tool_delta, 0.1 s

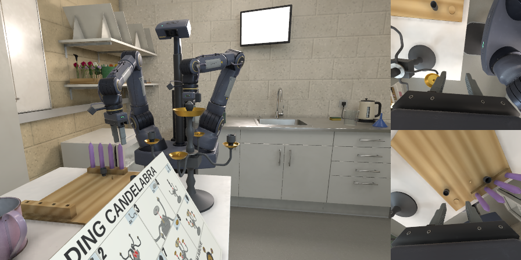R -318 232 926, 7 100 7, -73 0 68, 47. L -22 158 990, 0 100 0, 17 0 98, 47. Base. Camera 1330, 0 20 98, 100 1 0

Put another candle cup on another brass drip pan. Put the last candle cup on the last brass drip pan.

R508544528497498480500 L545488523499501511500 B500500500
